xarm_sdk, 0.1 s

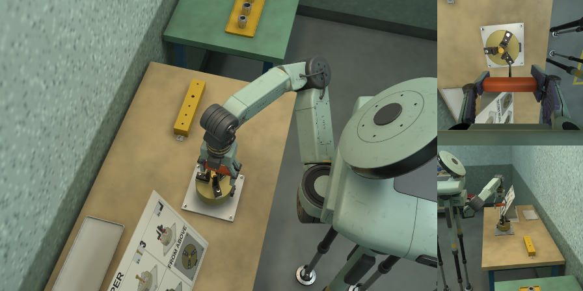R 516 5 221, 0 -2 -100, -100 5 0, 78. Base. Camera 349 616 1351, 14 -52 -84, -96 -29 1
arm.set_servo_cartesian([516.0, 5.0, 220.6, 180.0, -1.4, -92.8])
arm.set_gripper_position(551)
base.move(0.0, 0.0, 0.0)

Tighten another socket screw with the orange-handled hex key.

arm.set_servo_cartesian([516.0, 5.1, 222.2, 180.0, -1.3, -79.2])
arm.set_gripper_position(483)
base.move(-0.2, -0.1, 0.0)
